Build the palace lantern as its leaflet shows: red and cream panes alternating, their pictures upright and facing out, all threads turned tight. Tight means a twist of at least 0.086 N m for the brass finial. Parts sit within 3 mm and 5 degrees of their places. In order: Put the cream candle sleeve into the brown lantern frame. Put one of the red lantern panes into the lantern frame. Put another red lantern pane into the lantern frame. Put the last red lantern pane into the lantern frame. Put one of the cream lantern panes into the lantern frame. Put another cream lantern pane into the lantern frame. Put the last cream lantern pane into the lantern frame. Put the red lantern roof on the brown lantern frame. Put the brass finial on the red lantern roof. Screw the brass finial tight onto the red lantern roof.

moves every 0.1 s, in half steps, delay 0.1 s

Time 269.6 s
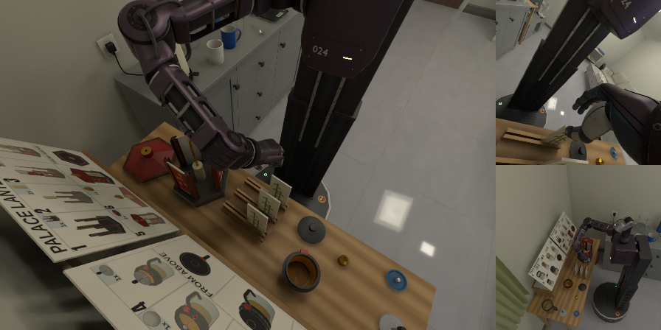C557 R513628338512599509577485563030t513518604i520560605m506561606r491533556l482533550e456561360

R549530477500462500500e568514435
R529522488499478502500e542508463
Re520500483
R502504501
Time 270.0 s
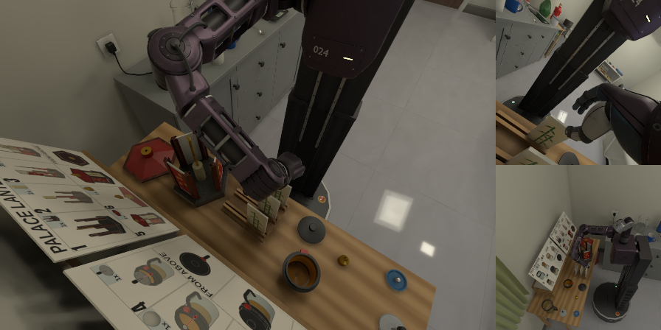C557 R521633333509599512561485578030t513518604i520560605m506561606r491533556l482533550e466563351

hold
hold
hold
R504512501500500500500t500505500i500494500m500494500
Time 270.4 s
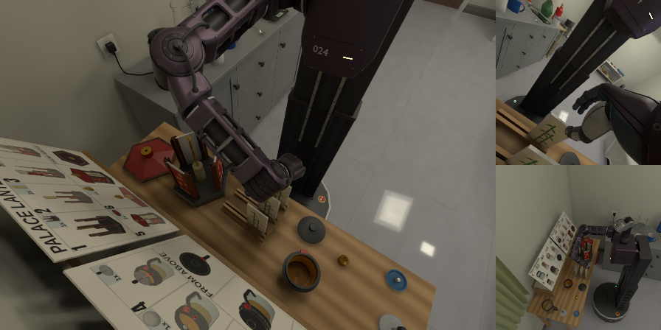C557 R521633333509599511561486578030t513518604i520560605m506561606r491533556l482533550e466562351

R503526503
R503536503i500495500m500495500
R504536501t500501500
R504534501t500505499i499497499m499497499r500500499e509516497
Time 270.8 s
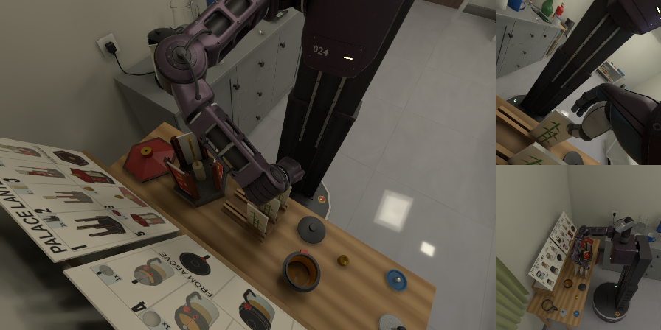C557 R521639334509599512561485578019t513523604i520554606m506554606r491533556l482533550e467567351

R502528501t500501499i500498499
R502516501t500506499i500496499m500496499l500500499
Rt500501500i501500500m500499500l500499500
Rt500505499i500498500m500498499r500501499l501500499
